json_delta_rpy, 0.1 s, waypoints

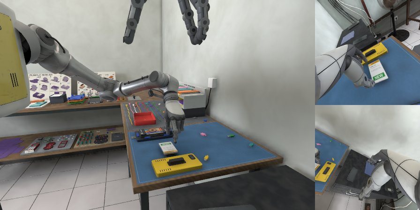R 514 -68 409, 0 0 -100, 100 0 0, 104, tips 9 -10 133, 25 112 135, 7 113 135, -11 113 131. L 568 241 67, -9 -5 -100, -28 96 -2, 46, tips 12 -9 134, 16 -94 136, 7 -47 80, -11 -43 71. Base. Camera 491 -381 364, 4 97 -25, 100 -4 -2

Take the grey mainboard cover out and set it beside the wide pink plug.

{"right": {"position": {"x": 0.0, "y": -0.3, "z": 0.0}, "rotation": {"roll": 0.0, "pitch": -0.1, "yaw": 0.0}}, "left": {"position": {"x": -3.7, "y": 69.8, "z": -0.2}, "rotation": {"roll": 0.0, "pitch": 0.6, "yaw": 0.3}, "grip": 0.51, "thumb": {"thumb_x": -1.2, "thumb_y": 4.8, "thumb_z": -0.1}, "index": {"index_x": 0.2, "index_y": -4.6, "index_z": 0.0}, "middle": {"middle_x": 0.0, "middle_y": 0.0, "middle_z": -0.1}, "ring": {"ring_x": 0.4, "ring_y": -0.5, "ring_z": -0.3}}, "base": {"forward": 0.6, "left": -0.6, "turn_left": 0.0}}
